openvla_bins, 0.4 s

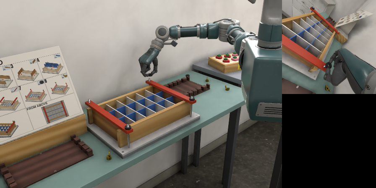R 43 -90 1452, 3 90 44, -77 30 -56, 9, tips 18 30 106, 18 63 108, 6 45 64, -10 41 58, -22 42 52. Base. Camera 660, -3 -90 -43

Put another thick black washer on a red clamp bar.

125 132 128 128 129 128 0 128 128 128 128 128 128 128 128 128 128 128 128 128 128 128 128 128 128
